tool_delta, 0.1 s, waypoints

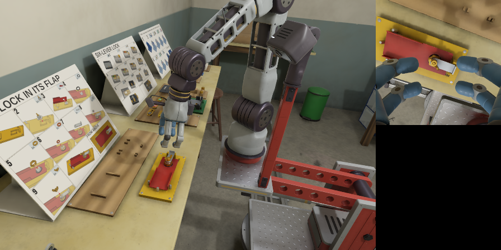R -30 436 661, -17 99 -4, -18 1 98, 45, tips 18 -31 131, 18 30 131, -18 30 131, -18 -31 130. Base. Camera 539, 4 49 87, 100 -8 0

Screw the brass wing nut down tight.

R492508477500500500501t500500500i500500500m500500500r500500500 B500499500
